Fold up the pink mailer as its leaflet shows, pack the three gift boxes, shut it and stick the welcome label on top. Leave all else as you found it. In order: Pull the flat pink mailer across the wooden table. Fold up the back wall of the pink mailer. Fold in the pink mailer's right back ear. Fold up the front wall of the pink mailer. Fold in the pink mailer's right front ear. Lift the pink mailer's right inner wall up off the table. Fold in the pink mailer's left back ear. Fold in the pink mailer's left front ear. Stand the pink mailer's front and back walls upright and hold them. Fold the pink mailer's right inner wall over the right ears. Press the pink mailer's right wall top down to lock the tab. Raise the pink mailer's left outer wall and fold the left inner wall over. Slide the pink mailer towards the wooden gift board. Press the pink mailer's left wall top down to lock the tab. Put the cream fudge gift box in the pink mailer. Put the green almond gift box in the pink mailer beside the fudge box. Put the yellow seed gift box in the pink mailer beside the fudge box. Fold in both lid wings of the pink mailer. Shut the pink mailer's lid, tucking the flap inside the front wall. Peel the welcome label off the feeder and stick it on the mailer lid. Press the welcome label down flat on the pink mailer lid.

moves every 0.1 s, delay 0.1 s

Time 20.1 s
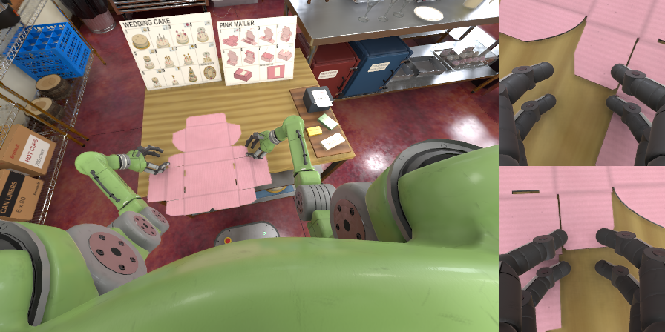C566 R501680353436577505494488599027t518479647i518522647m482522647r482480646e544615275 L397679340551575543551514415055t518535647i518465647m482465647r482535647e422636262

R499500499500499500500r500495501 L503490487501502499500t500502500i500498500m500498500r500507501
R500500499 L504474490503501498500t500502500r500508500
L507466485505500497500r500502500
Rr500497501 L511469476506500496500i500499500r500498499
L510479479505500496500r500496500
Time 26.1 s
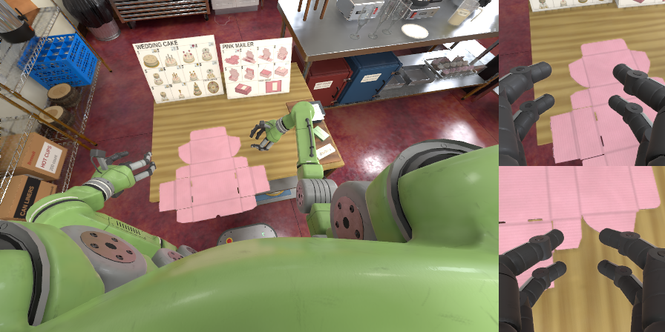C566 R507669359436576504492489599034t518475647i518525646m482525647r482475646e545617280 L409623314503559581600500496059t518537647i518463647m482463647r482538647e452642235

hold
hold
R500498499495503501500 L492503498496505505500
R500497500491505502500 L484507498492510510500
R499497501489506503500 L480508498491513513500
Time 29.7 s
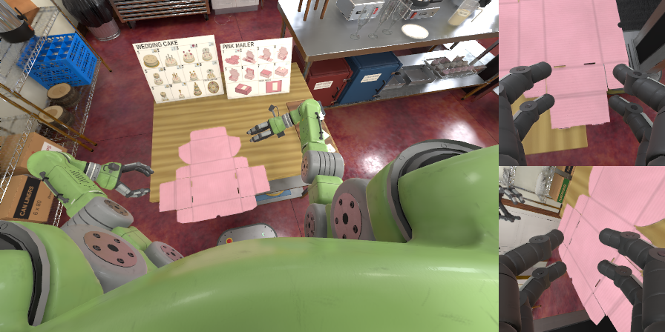C566 R504662361412545484533581549034t518475647i518525646m482525647r482475646e550612298 L398659307568573503505500400059t518537647i518463647m482463647r482538647e416599260

R500523499e500521502 L501523499e499524501
R500522499e500522501 L501522499e499523501
R501521499e500522501 L500521499e499523501
R501521499e500522501 L500521499e499522501
R501521498e500522501 L501521499e499522501
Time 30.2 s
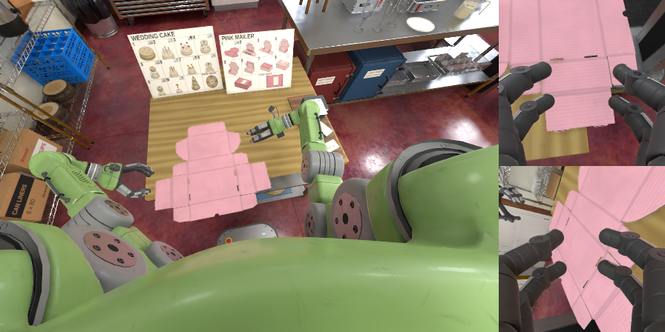C566 R504664361412545484533581548034t518475647i518525646m482525647r482475646e551611298 L398660307568573503505499400059t518537647i518463647m482463647r482538647e416599260

R501520499e500521501 L501520499e499521501
R501519499e500521501 L501519499e499521501
R500516499e500520501 L501517499e499518501
R500511499e499517500 L501511499e500514500
hold
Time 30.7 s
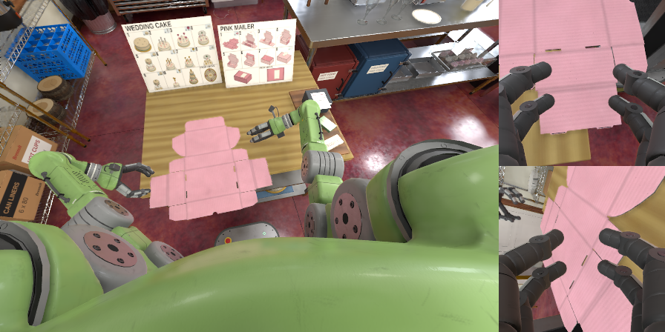C566 R504663361412545484533581548034t518475647i518525646m482525647r482475646e550611298 L398660307568573503505499400059t518537647i518463647m482463647r482538647e416599260

hold
L500499499
hold
hold
R500502499 L500518499501496500500
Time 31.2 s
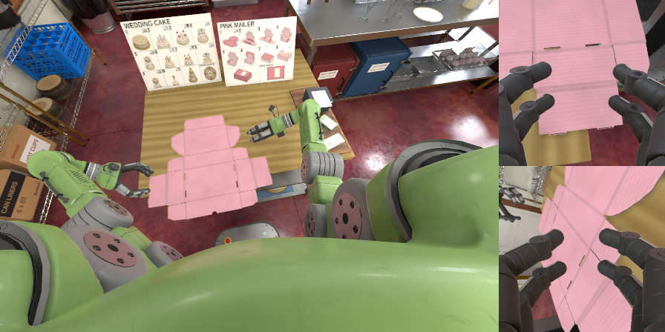C566 R504662361412545484533581548034t518475647i518525646m482525647r482475646e550612298 L398659307568573503505499400059t518537647i518463647m482463647r482538647e416598260

R500505499 L499536499501491500500
R500506499 L499544498501491500500
R500506499 L499541499500493500500
R500506499 L500532499e499520499
R500506499 L500520499502499501500e500510499
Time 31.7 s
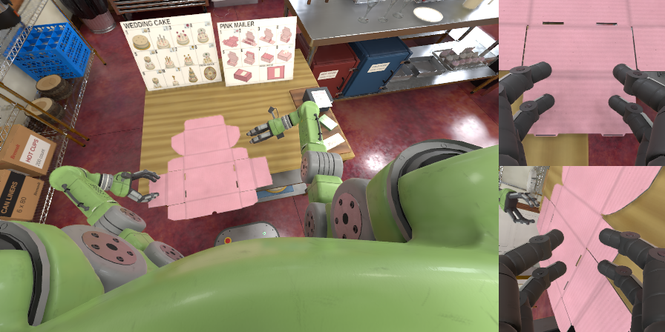C566 R504665361412545484533581548034t518475647i518525646m482525647r482475646e550612299 L398676307568572511516500401059t518537647i518463647m482463647r482538647e417612258

R500506499 L501509497508499503500e508509491
R500505499e500502501 L501502495515499504500e515512484
R500505499e500498504 L502501493518500504500r500499500
R499506499499500499500e500499504 L502502493519500504500m500499500e510507489
R498506500 L502502494519500503500m500499500
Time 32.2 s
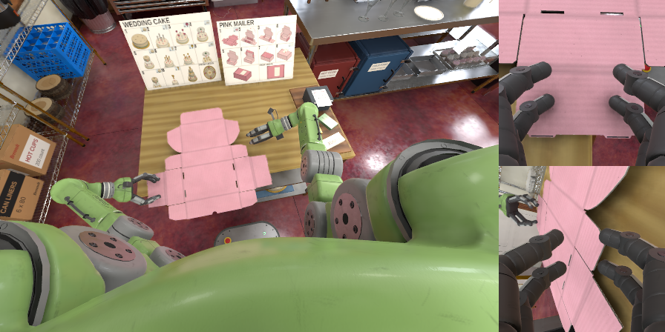C566 R503667361412545484533581548034t518475647i518525646m482525647r482475646e550612300 L397679306564572527517521404059t518537647i518463647m482463646r482538647e421616253

R497506499 L502502494518500503500r500499500
R488505495 L501502497512500502500
R477502490
R470502488 Lm500498501e504511498
R470502488t500504500i500498501m500496500r500502501e493503492 Le503511499
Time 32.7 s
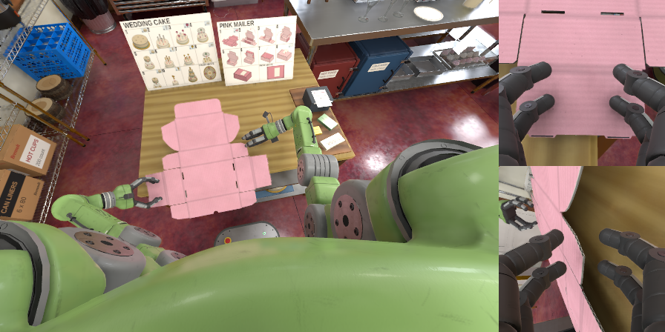C566 R497670359413546484534581548034t518475647i518525646m482525647r482475646e548614298 L397680305562567541516541410059t518537647i518463647m482463646r482538646e426619247

R471502489t500506500i500496501m500494500r500504501e490504488
R472501489t500506500i500495500r500505500e491506487 Lr500498500
R473501489t500501500i500498500m500499500r500503500e491506488 Lr500498501
R475501490t500505498i500492497m500492497r500508497
R484501493t500501500i500497500m500498500r500503500
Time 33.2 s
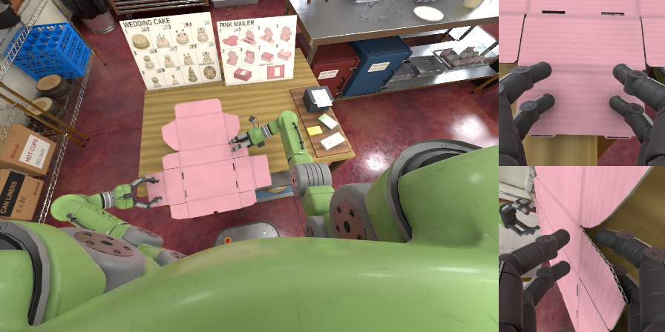C566 R482671354413546484534581548024t518481647i518521647m482519647r482480647e542616292 L397679305562567541516540410059t518537647i518463647m482463647r482538646e427621247

Lm500497500
Rm500502501
Rt500503500i500498500r500502500
Rt500506500i500495500r500505500
Ri500495500r500505500
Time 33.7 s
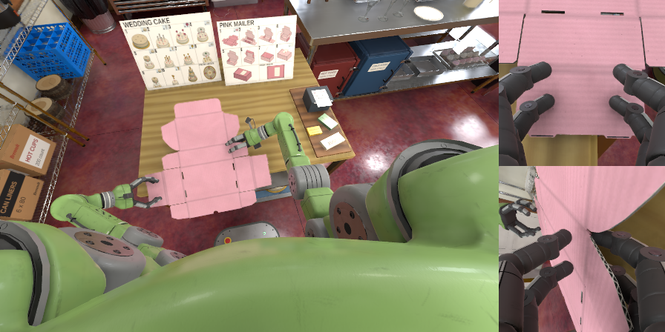C566 R479671352413546484534581548017t518484647i518517647m482518647r482483647e541617291 L397679305562567541516540410059t518537647i518463647m482463647r482538647e427621247

Rt500505500i500495500r500505500 Lr500497500
Rt500505500i500494500r500505500 Lm500496500
Rt500505500i500494500r500505500
Rt500505500i500499500r500505500
Rt500502500i500501499r500506500 L501501501
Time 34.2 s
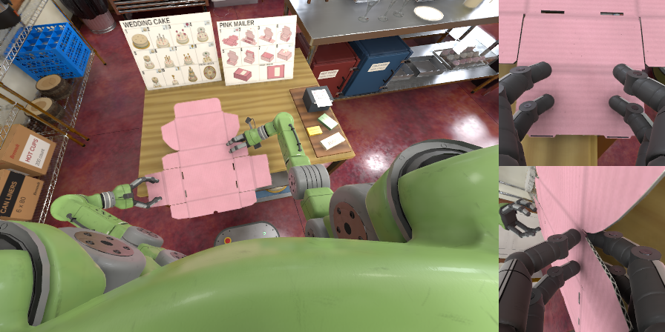C566 R479671352413546484534581548003t518492647i518511647m482518647r482491647e541617291 L397679305562567541516540410059t518537647i518463647m482462646r482538646e427621247

Rt500506497i500488495m500490497r500509496
Rt500517490i500470483m500473487r500524485 Lm500497501
R500500500t500527482i500457471m500462477r500535473
Rt500528480i500456467m500465478r500536471
R502500501t500521487i500465477m500474485r500529480
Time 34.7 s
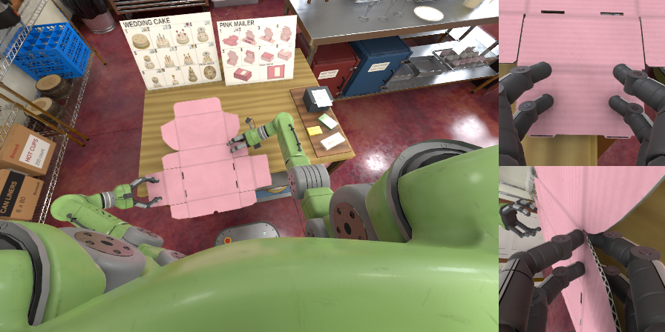C566 R479671352413546483533581548000t518496645i518509646m482510644r482497645e541617291 L398679305562567541516540410059t518537647i518463647m482462647r482538646e427621247

R512499505t500507497i500487495m500491497r500511495
R523498509t500499500i500501500m500501500r500499500
R529497512t500498500i500501500m500502500r500499500
R527497511t500501499i500499499m500500499r500501499 Lm500501500r500502501
R508499503t500501499i500499499m500500499r500501499 Lm500502500
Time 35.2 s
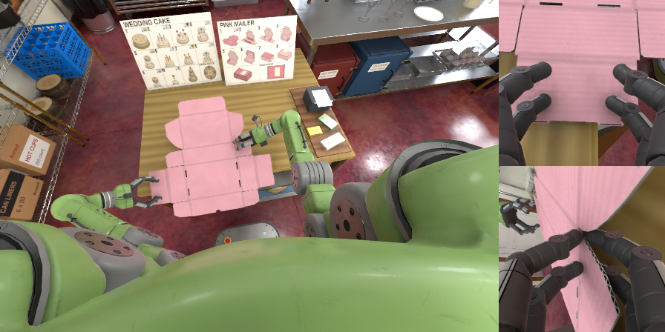C566 R488670356412545484533581548001t518494646i518511647m482513645r482494646e544616293 L398679305562567542516541410059t518537647i518463647m482459647r482534646e427621247

R485501494t500497500i500503499m500503499r500498499 Lm500502500r500503501
R473501489t500489501i500508500m500510501r500488500 Lm500502500r500503501
R474501488t500489501m500512501r500486501 Lm500502500r500504501
R484501492m500510502r500491502 Lm500503500
Rm500506501 Lr500505501
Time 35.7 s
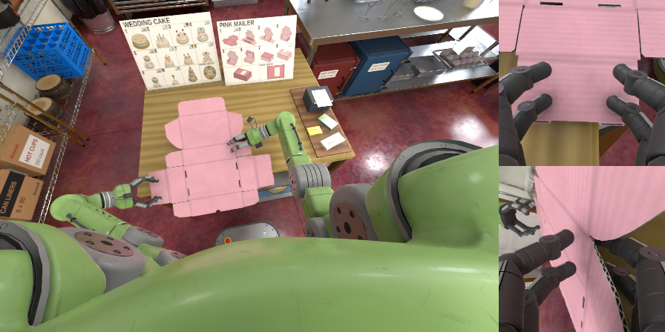C566 R480671353413546483534581548017t518484646i518517646m482523645r482484646e542616291 L397679305562567542516541410059t518537647i518463647m482460647r482535646e427621247

Rm500504501 Lm500503500
R499500499t500502501i500498500r500502500 Lr500505501
Rt500504500i500495500r500505500 Lm500503499r500505501
Rt500504500r500505500 Lr500506501
Rt500505500i500495500r500505500
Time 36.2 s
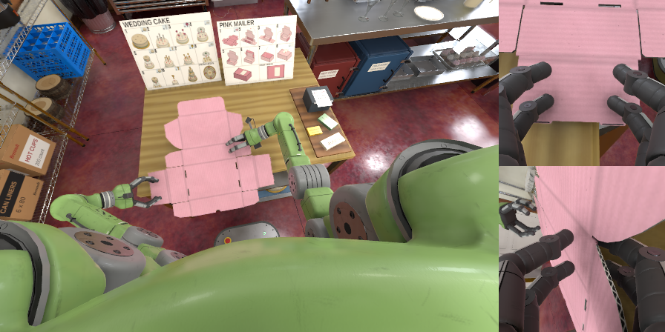C566 R479671352413546483534581548014t518486646i518515647m482528647r482485647e541617290 L397679305562567542516541410059t518537647i518463647m482463646r482536646e427621247

Rt500504500i500495500r500505500 Lm500501500
Rt500505500i500495500r500505500 Lr500506501
Rt500505500i500499500r500505500
Rt500505500i500501500r500506500 Lm500500501r500506501
Rt500505497i500491496m500492498r500508496
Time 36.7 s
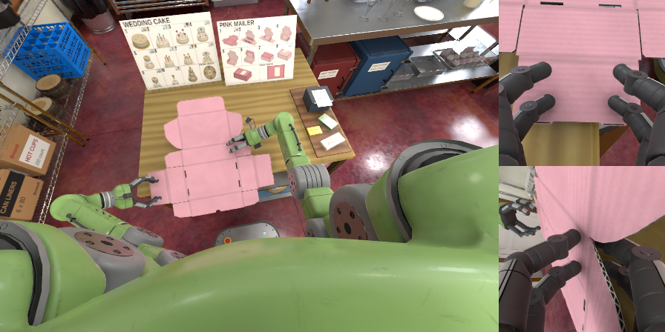C566 R479671352413546483534581548003t518493647i518511647m482528647r482492647e541617290 L397679305562567542516541410059t518537647i518463647m482464646r482537647e427621247

Rt500515491i500472485m500474491r500523486
Rt500524484i500459472m500460481r500534474 Lm500499501
Rt500526482i500456467r500536471 Lr500507501
Rm500476488
Ri500457467 Lm500498500
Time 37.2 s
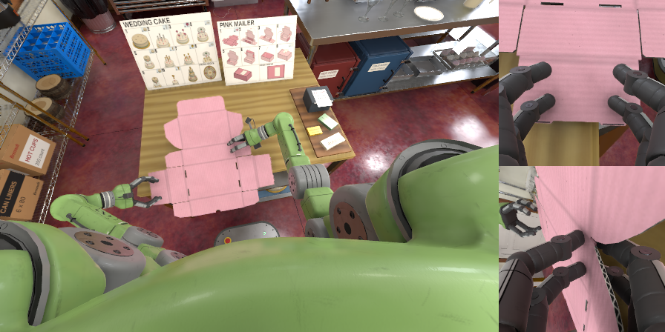C566 R479671352412545483533582547000t518496644i518509646m482513642r482497644e541617291 L397679305562567542516541410059t518537647i518463647m482464647r482537647e427621247

hold
hold
R501501500510500502500 L502503501494500499500
R501501499518500505500 L501503503489500498500m500498500r500508501
R501502497522499506500 L501503503486501497500
R501502497522499506500 L501504503486501496500
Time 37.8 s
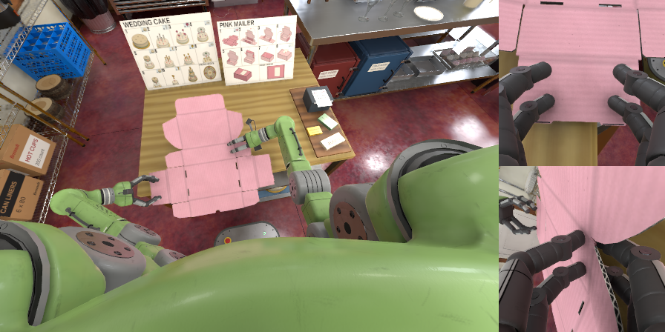C566 R479671352410543489529575560000t518497644i518509646m482513642r482497644e542619287 L397679306563570535517531407059t518537647i518463647m482463647r482538647e425620249

R501503496522499506500i500458468m500477489 L501504504486500496500
R502504494522499506500 L501505503485500497500r500504500
R502505493522498507500i500457467m500478489 L501506503485500497500r500503500
R502504492522496508500 L501506502485500497500r500502500
R503501491524493509500t500524484i500456466m500479490 L501504502486500497500m500498501r500501500
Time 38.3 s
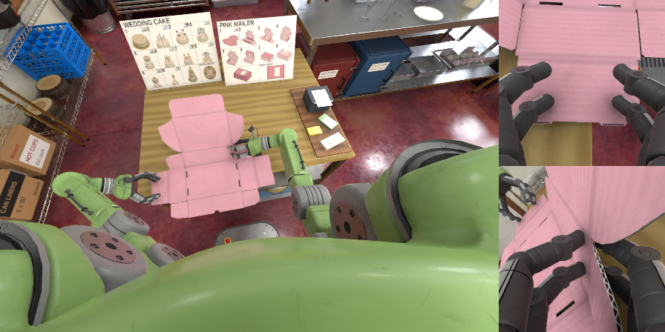C566 R479673350407536500520552583000t518497644i518509646m482512642r482497644e543625278 L397679308566573518517509402059t518537647i518463647m482463646r482541647e418615256

R503498489527490510500 L501503501487500497500r500501500
R503496488529488510500 L502502500491500498500r500500499
R504497487529487509500i500456465m500481492 Lr500497500
R504498487528485507500 Lr500496500
R503499488528484506500 L502504497
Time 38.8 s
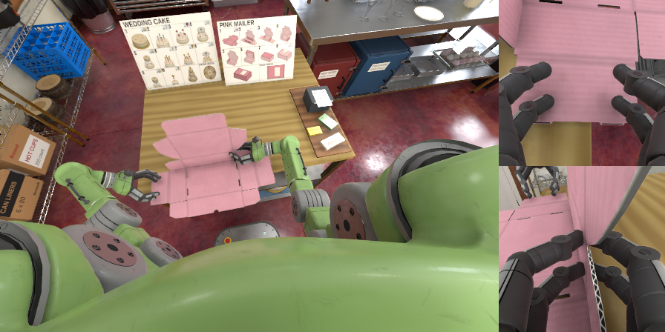C566 R481673344402522496498509600000t518497644i518509646m482511642r482498644e544629275 L397679309568573507517493402059t518537647i518463647m482463646r482541646e414611261

R503501488528484504500t500525483i500458467m500482493
R503503488528484502500 Lm500498502
R503503488529484500500
R503504488529485498500t500526482m500484494
R503506488529486497500
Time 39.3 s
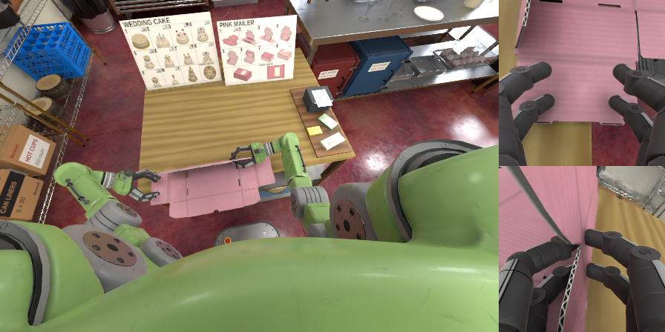C566 R482674337405524480471459587000t518496645i518508645m482510641r482497644e544630278 L397679309568573507517494402059t518537647i518463647m482463646r482538647e414611261

R502507489528488497500 Lm500497501
R501504493518492498500t500527481m500486495
R501501497505496500500
R500497503488502502500m500488496 Lm500496501
R499493508475508503500
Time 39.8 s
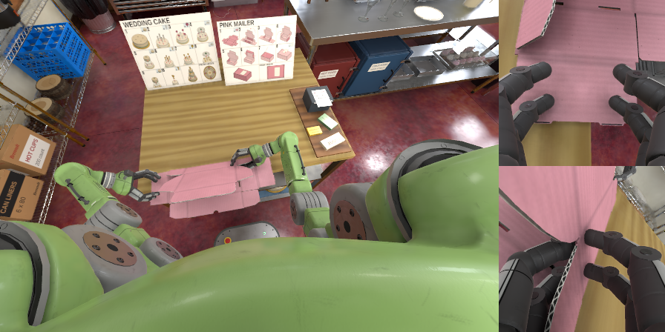C566 R482676333409535477459436565000t518496645i518509645m482508641r482496645e543631274 L397679309568573507517494402059t518537647i518463647m482463646r482538647e414611261

R498492512469512504500i500458467m500488496r500537470
R498493513468514503500
R498495513468516501500
R498495513469517499500t501527480i500457465m500485494r500534472 L502502497m500496502
R498497514468513496500 L502491497
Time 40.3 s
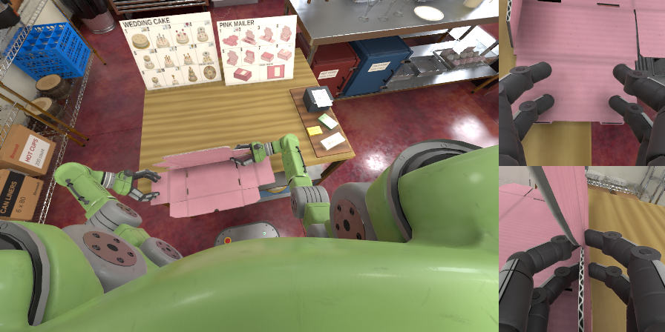C566 R481673340403520486483483597000t518496645i518508645m482512642r482499644e544629278 L397679309568573507517494402059t518537647i518463647m482462646r482538647e414611261

R498499515469507494500i500458467m500482493r500532474 L502479498500501500500
R499500510480503496500 L503480500508511506500m500499500
R501500502493501499500 L506490500516521512500m500503499
L510495499519527515500e525506490
R501499498 L514496500520529515500m500503499e527506488
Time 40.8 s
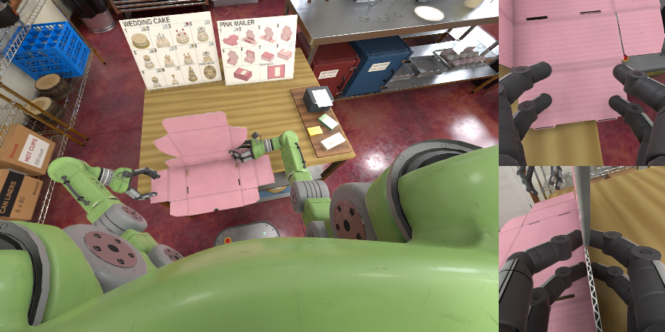C566 R481673345403521489493520598000t518496644i518508645m482513643r482500644e544627282 L399673308560580505497509400059t518537647i518463647m482460648r482538647e420609258

L518497502518530516500
L524499503516530516500
L531499506514532516500
L539500507511533516500
L547500511509532516500
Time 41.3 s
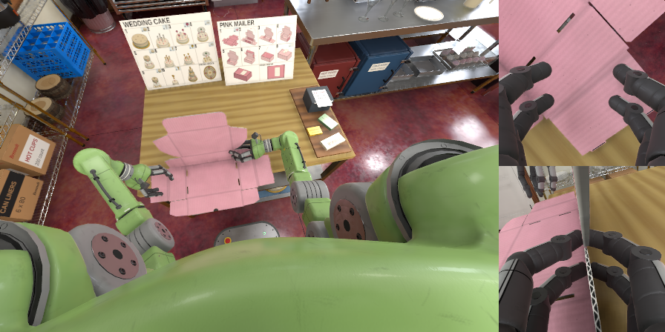C566 R481673345403521489493519598000t518496644i518508645m482513643r482500644e544627282 L408672309539592504444527422059t518537647i518463647m482462647r482538647e436615250

L554501514508531516500
L559502517505529516500
L561504519503525515500
L558513520501521513500
L551522518501516511500
